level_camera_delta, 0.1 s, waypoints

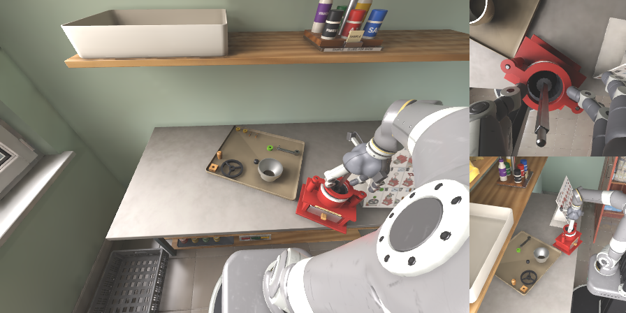R 374 488 330, 0 99 11, 100 -1 7, 66, tips 0 -46 176, 30 95 176, 0 43 178, -30 94 177. Base. Camera 1503, 0 73 68, 100 0 0

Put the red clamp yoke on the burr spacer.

R500502500499499500486t500521496i500500500m500469492r500500500 B500500500
